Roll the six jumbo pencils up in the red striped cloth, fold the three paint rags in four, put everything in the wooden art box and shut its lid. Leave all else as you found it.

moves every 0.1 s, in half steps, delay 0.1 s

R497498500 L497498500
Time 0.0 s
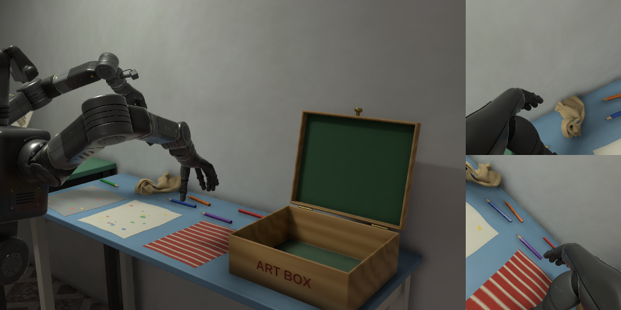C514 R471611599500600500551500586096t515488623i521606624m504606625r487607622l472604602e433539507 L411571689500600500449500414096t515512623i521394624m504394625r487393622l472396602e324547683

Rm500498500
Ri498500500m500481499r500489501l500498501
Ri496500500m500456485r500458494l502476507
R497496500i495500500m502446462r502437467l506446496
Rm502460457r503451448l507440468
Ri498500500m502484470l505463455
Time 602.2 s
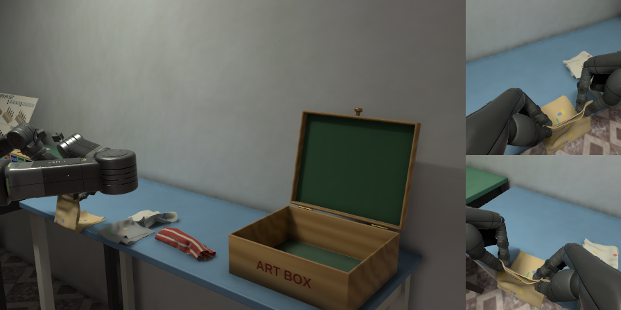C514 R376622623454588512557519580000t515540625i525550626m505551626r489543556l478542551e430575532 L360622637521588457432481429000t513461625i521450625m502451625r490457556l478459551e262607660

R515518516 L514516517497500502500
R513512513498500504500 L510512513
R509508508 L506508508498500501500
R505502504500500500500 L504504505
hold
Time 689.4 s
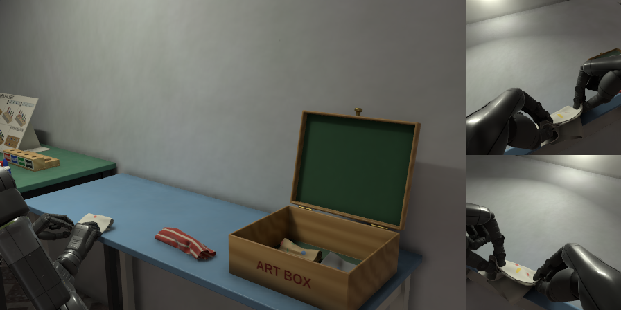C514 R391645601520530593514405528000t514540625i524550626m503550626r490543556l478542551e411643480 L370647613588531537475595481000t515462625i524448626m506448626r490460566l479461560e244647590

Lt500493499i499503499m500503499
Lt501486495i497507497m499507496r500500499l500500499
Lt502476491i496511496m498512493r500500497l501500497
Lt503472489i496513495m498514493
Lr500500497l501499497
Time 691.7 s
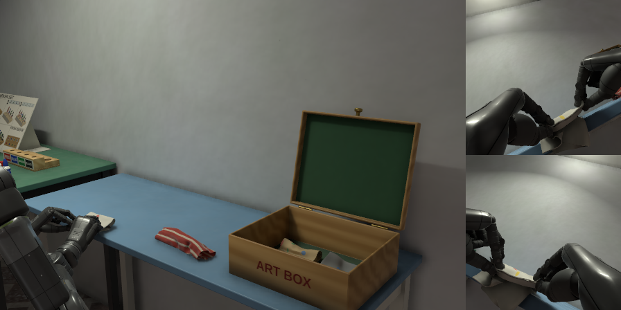C514 R391640602518538591519408535000t514540625i524550626m503550626r490543556l478542551e412642479 L372642616586536536471593477000t516461626i526452625m508449627r490457556l478458551e247650584

R506480508493500508500 L509480511492500506500
R506480508493500508500 L506474511492498503500e528518438
R506482508492500506500 L503472510492498503500e513506490
R505484506492500506500 L505478509492500506500e498496547
R506482508492500506500 L509482508490502510500e492488585
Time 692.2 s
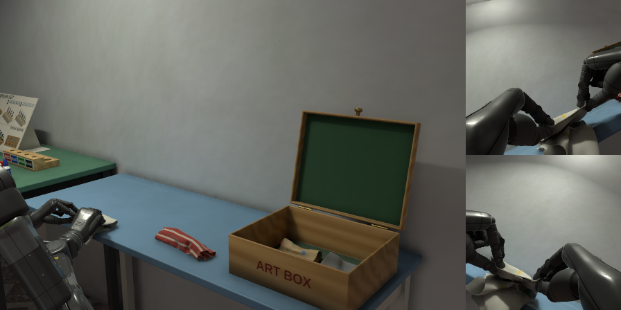C514 R393636604516545588524412540000t514540625i524550626m503550626r490543556l478542551e414641481 L374636618585541534468590471000t516461626i526452625m509449627r490457556l478458551e251652579

R506484508491500507500 L507484509490500510500e495482595
R506480508491500507500 L507480509490500510500e501478593
R505482506491500507500e509496515 L507480509490500510500e506478579
R506480508492500506500e509496515 L507480509489500509500e513480569
R506482508492500506500e514494517 L506480508489500509500e513482559
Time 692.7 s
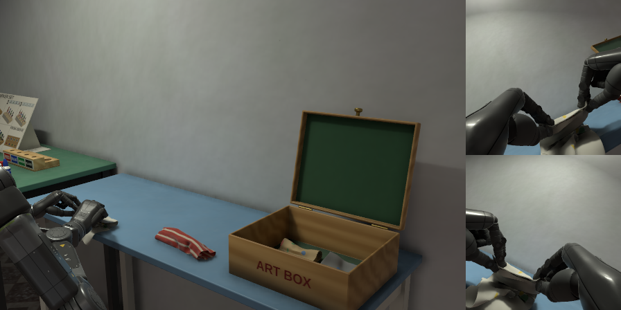C514 R394632606513552584529417547000t514540625i524550626m503550626r490543556l478542551e417640484 L376632620581550530461584464000t516461626i526452625m509449627r490457556l478458551e251648599

R505482506492500506500e518490519 L506480508491500507500
R504484505494500505500e515490516 L505482506493500508500
R502488503495500504500e511492511 L504488505495500506500
R502492503497500502500 L502490503495500504500
hold
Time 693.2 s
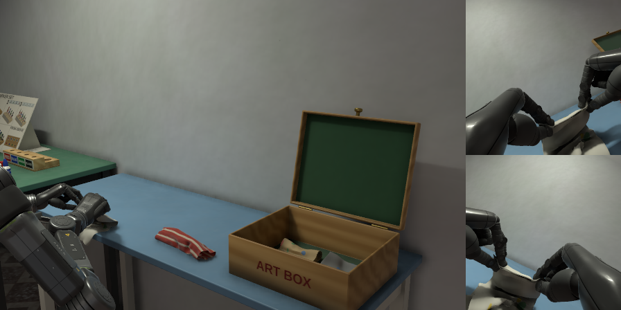C514 R395629607511557581533421551000t514540625i524550626m503550626r490543556l478542551e420638488 L377629622578557526456580458000t516461626i526452625m509449627r490457556l478458551e254645608

R500496500
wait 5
L499498498
hold
hold
R500498500498500501500 L500496500498500501500
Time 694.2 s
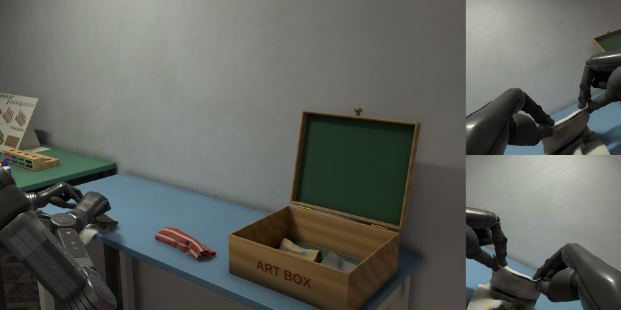C514 R395628607510558581533421552000t514540625i524550626m503550626r490543556l478542551e421637488 L377629622578557526456579457000t516461626i526452625m509449627r490457556l478458551e254644609

R502492503496500505500 L502490503497500502500
R505482506495500506500 L505482506494500505500
R510472510489502509500 L509474511489500509500
R511466511484500512500 L513466513485500514500
R513460513484500515500 L514462515484500515500
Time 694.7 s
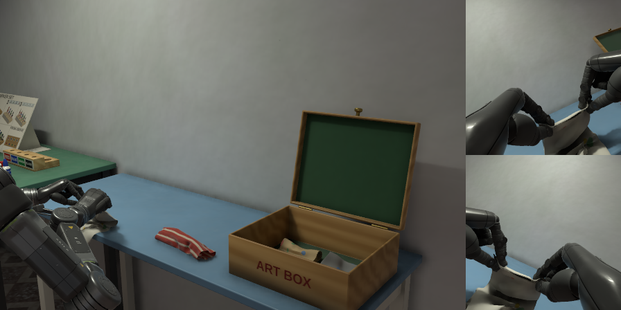C514 R396626608508561578537425555000t514540625i524550626m503550626r490543556l478542551e423636491 L378626623576561523453575454000t516461626i526452625m509449627r490457556l478458551e257643613

R514460515484500515500 L514460515484500515500
R511462514483500514500 L511460514483500514500
R511460514483500514500 L511460514483500514500
R511462514483500514500e531460547 L511462514484500515500e548462549
R514462515484500515500 L514462515484500515500
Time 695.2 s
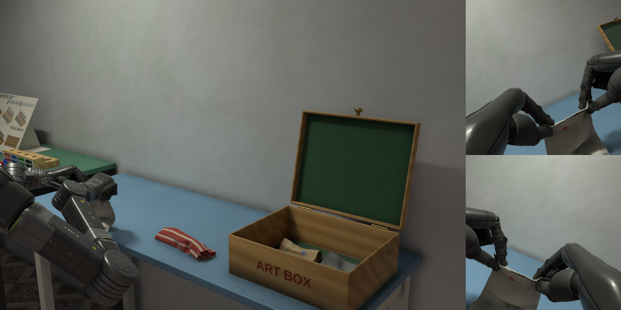C514 R400616612499574568546440566000t514540625i524550626m502550626r490543556l478542551e432626505 L381616627567574512444560443000t516461626i526452625m509449627r490457556l478458551e271634629

R514460515484500515500 L514460515483500514500
R514462515484500512500 L512460516483500514500
R512462516484500512500 L512460516484500512500
R512462516484500512500 L514462517485500514500
R512462516485500514500 L515464516485500514500
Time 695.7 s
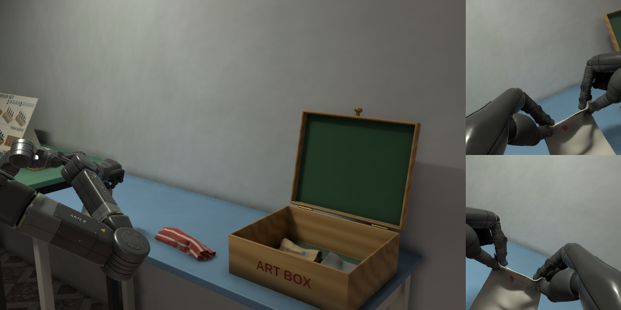C514 R403609616491581558552454573000t514540625i524550626m502550626r490543556l478542551e436619514 L384608630558581502438546436000t516461626i526452625m509449627r490457556l478458551e280627636

R514462515484500512500 L515462516484500512500
R515464516484500512500 L512462516484500512500
R515462516484500512500 L514464517484500512500
R516464518485500514500 L515464519485500514500
R516464518485500514500 L515464519485500514500
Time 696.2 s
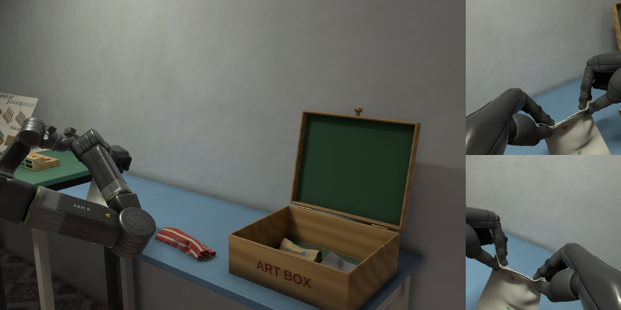C514 R406600620481587546556471578000t514540625i524550626m502550626r490543556l478542551e439610524 L388600634549587490434529431000t516461626i526452625m509449627r490457556l478458551e291618642

R516466518487500510500 L514466517487500513500
R514466517489500509500 L515466516489500509500
R514468517491500507500 L515466519491500507500
R515468519493500508500 L515466519492500506500
R518468519492500506500 L516468521492498506500
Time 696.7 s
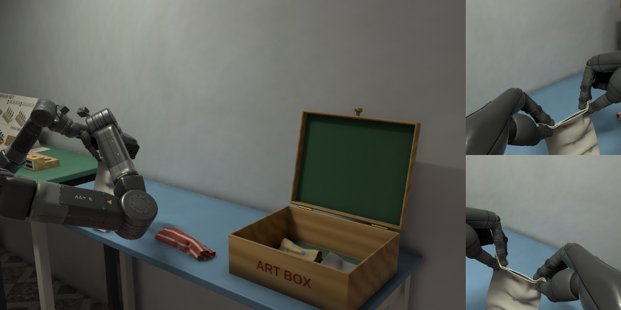C514 R410592624473589536558485580000t514540625i524550626m502550626r490543556l478542551e439602532 L392592639540589480431515429000t515461626i526452625m509449627r490457556l478458551e301608645

R518468519492500506500 L518468519492498506500
R518466519492500506500e498462524 L518468519491500507500
R518468519493502508500 L516470521492500509500
R515472519492500506500 L515472519492500506500
R512476516492500506500 L512476516494500505500
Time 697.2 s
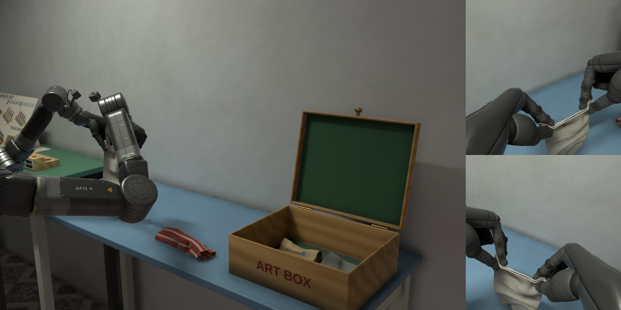C514 R414584630467590529559495581000t514540625i524550626m502550626r490543556l478542551e438592539 L396584645534590473431504428000t515461626i526452625m509449627r490457556l478458551e309598646

R509480511 L509480511495500504500
R505484506497500502500 L505484506497500502500
L502490503
R502494499
hold
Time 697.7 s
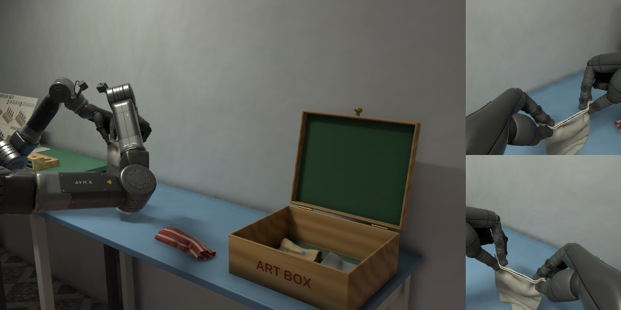C514 R416581632464590525558500581000t514540625i524550626m502550626r490543556l478542551e437589542 L398581647531590469431500428000t515461626i526452625m509449627r490457556l478458551e311595646

hold
hold
hold
L498498497
R498498497
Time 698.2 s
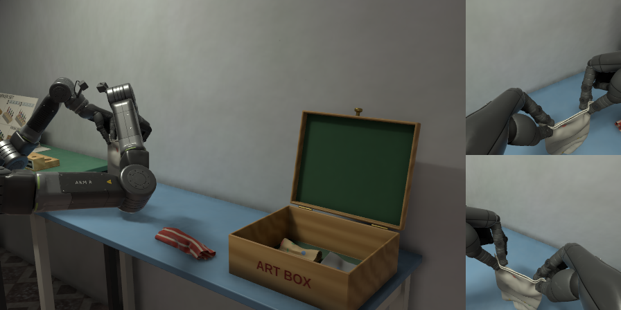C514 R416581632464590526558500581000t514540625i524550626m502550626r490543556l478542551e437589542 L398581647532590470431500428000t515461626i526452625m509449627r490457556l478458551e311595646

hold
hold
hold
hold
hold
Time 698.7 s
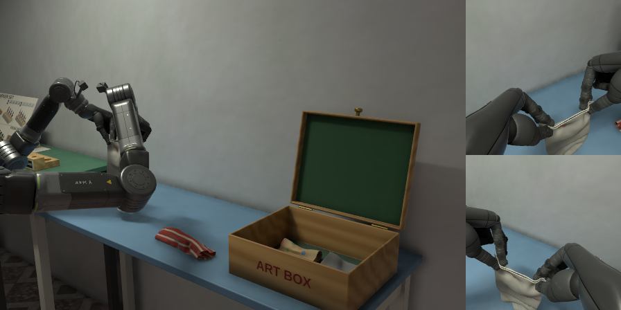C514 R416581632464590526558500581000t514540625i524550626m502550626r490543556l478542551e437589542 L398581647532590470431500428000t515461626i526452625m509449627r490457556l478458551e311595646

hold
hold
hold
hold
hold
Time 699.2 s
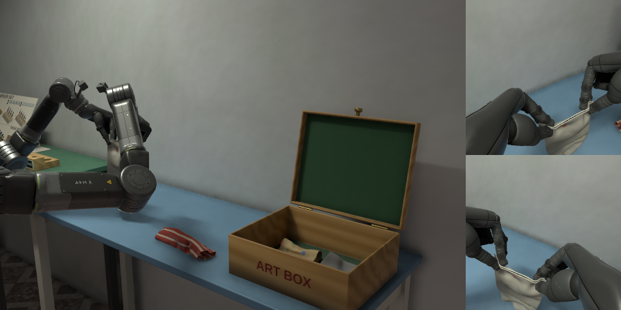C514 R416581632464590526558500581000t514540625i524550626m502550626r490543556l478542551e437589542 L398581647532590470431500428000t515461626i526452625m509449627r490457556l478458551e311595646

R502500503 L502500503
R506504508 L506504508
R512508516 L511508514
R516512521 L515512519
R517512522 L517514522
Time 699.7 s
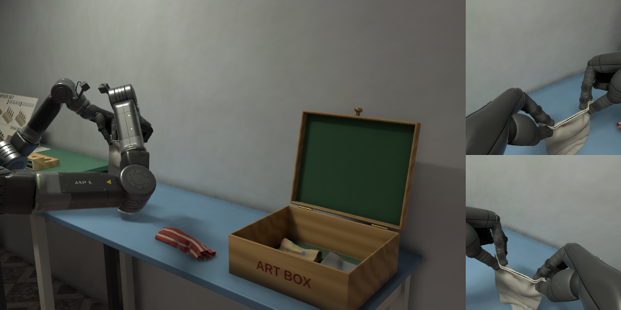C514 R418582634464590525558500581000t514540625i524550626m502550626r490543556l478542551e436589543 L400582649532590470431500428000t515461626i526452625m509449627r490457556l478458551e312595645

R516514521 L517514522
R512514516 L512516516
R509518511 L507518509
R501520502 L501522502
R492524493 L495522494
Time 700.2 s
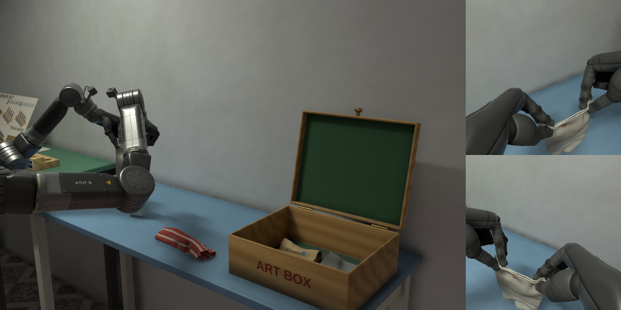C514 R422587639464590525558500581000t514540625i524550626m502550626r490543556l478542551e436591544 L403587654531590469431500428000t515461626i526452625m509449627r490457556l478458551e312597645

R487524487 L489522486
R486522483 L485522484
R484520479 L482518481
R480516478 L481518479
R479516476 L479516476e480516503
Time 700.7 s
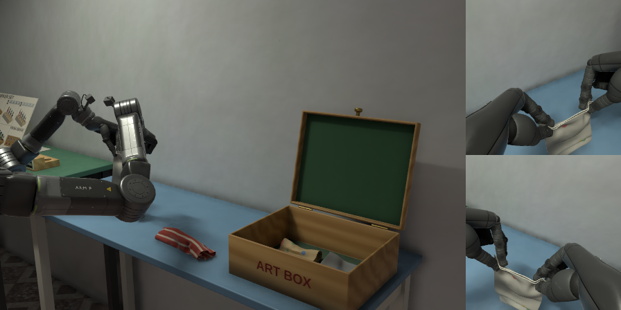C514 R419593635464590526558500581000t514540625i524550626m502550626r490543556l478542551e436597540 L401593650532590470431500428000t515461626i526452625m509449627r490457556l478458551e309603644

R479514476 L479516476
R480516478498500501500 L480514478
R482514476 L482514476
R482516476 L480516475
R482516476 L479516476
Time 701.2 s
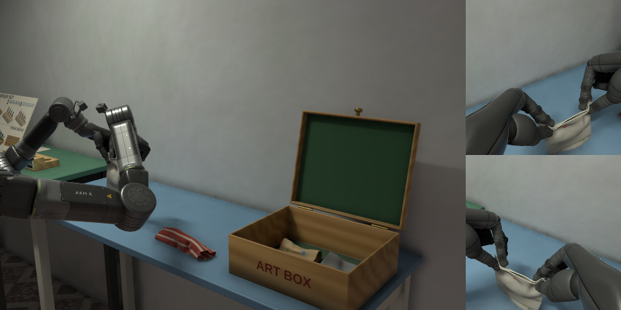C514 R414597630464590525559500581000t514540625i524550626m502550626r490543556l478542551e437600537 L396597645532590470431500428000t515461626i526452625m509449627r490457556l478458551e305606645

R479516476 L480516478
R479514476 L480514478
R479514476e504510482 L480514475
R480516478e504510482 L480514475
R480516478 L480516478
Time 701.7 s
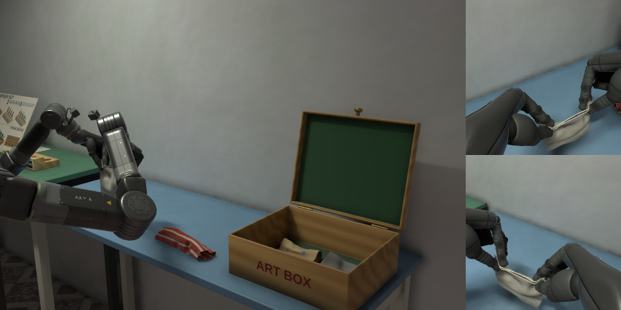C514 R409602624464590525559501581000t514540625i524550626m502550626r490543556l478542551e438604532 L391602639532590470431500428000t515461626i526452625m509449627r490457556l478458551e300611644

R480514478 L480516478
R482514476 L480516478
R480516475 L480514475
R479516476 L480516475
R479514476 L480516478
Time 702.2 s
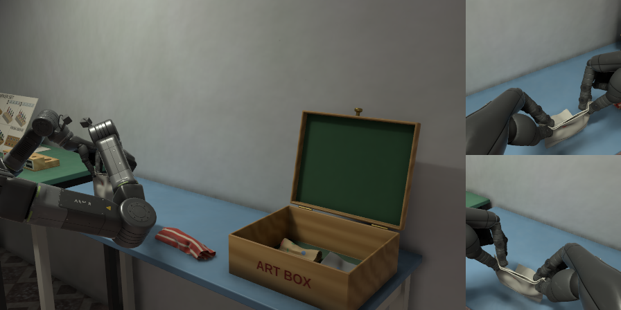C514 R405606619464590525559500581000t514540625i524550626m502550626r490543556l478542551e438607528 L387606634532590470431500428000t515461626i526452625m509449627r490457556l478458551e296615643

R479514476 L480516478
R480512475 L479512476
R479510476 L479510473
R479508476 L479508473
R478506474 L478504474
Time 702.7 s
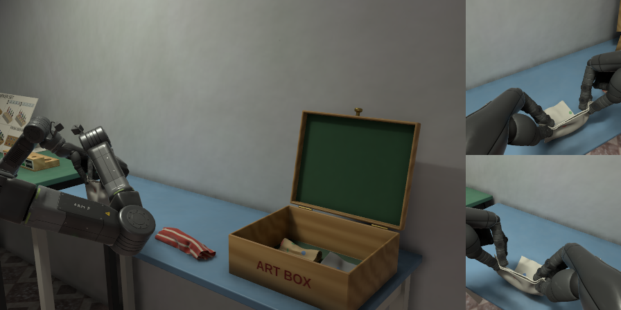C514 R400610613464590525559500581000t514540625i524550626m502550626r490543556l478542551e438611524 L382610627532590470431500428000t515461626i526452625m509449627r490457556l478458551e292619641

R478502474 L478502474
R476498473 L478498474
R478498474 L479498473
R480498475 L480498475
R483498478 L481498479
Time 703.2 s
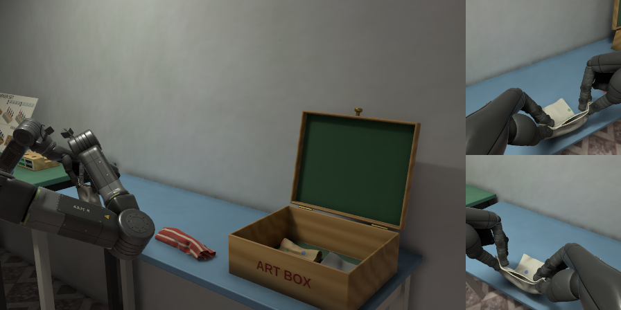C514 R394610606464590525559500581000t514540625i524550626m502550626r490543556l478542551e438612523 L377611621532590470431500428000t515461626i526452625m509449627r490457556l478458551e290620640

R485498484 L485498484
R489498489 L490498487
R492498493 L494498492
hold
R499498498
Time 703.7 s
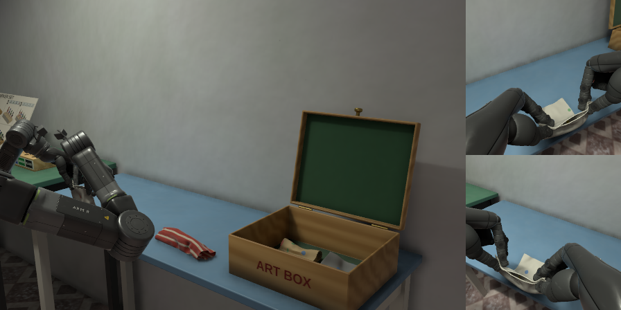C514 R392610603464590525559501581000t514540625i524550626m502550626r490543556l478542551e438613522 L374611618532590470431500428000t515461626i526452625m509449627r490457556l478458551e289621640

hold
hold
R496498495 L496498495
R493498491 L493498491
R489498486 L489498486
R488498481502500499500 L486498483
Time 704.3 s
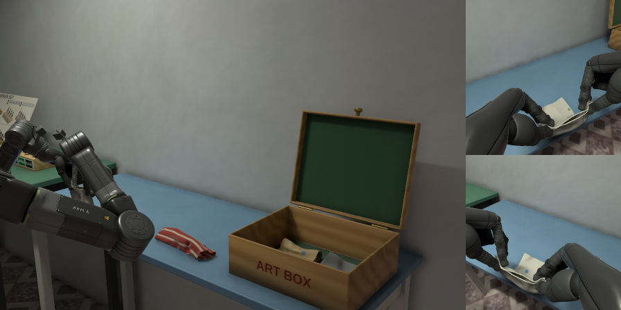C514 R391611602464590525558501581000t514540625i524550626m502550626r490543556l478542551e438613522 L373611617532590470431500428000t515461626i526452625m509449627r490457556l478458551e289621640

R486498483 L486498483e492494506
R488498484 L488498484e490486510
R491498489 L491498489e489484511
R494498492 L494498492e489486509
R496498495 L496498495e492490506
